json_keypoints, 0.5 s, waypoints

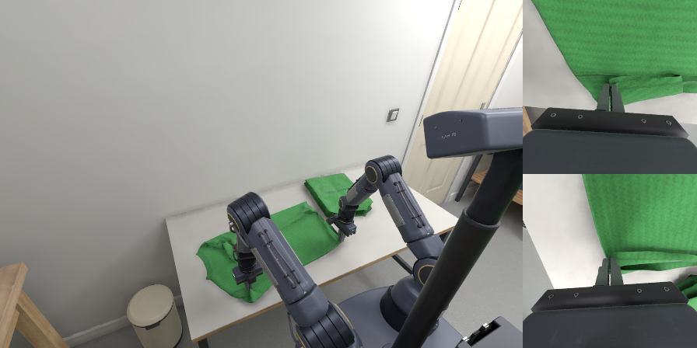R 500 -250 34, 0 0 -100, 100 3 0, 3. L 447 255 36, 0 0 -100, 5 -100 0, 3. Base. Camera -183 475 1016, 76 -34 -55, -41 -91 -1
{"right": {"points": [499.9, -250.2, 154.2, 488.6, -250.3, 34.2, 511.1, -249.5, 34.2]}, "left": {"points": [446.5, 254.4, 156.3, 447.3, 243.3, 36.3, 446.2, 265.8, 36.3]}, "base": [0.0, 0.0, 0.000]}

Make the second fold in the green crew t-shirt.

{"right": {"points": [489.2, -261.5, 178.2, 480.0, -261.2, 58.2, 500.0, -260.6, 58.3]}, "left": {"points": [441.6, 254.0, 192.7, 442.5, 244.3, 72.7, 441.7, 264.3, 72.7]}, "base": [-1.0, 0.5, 0.000]}
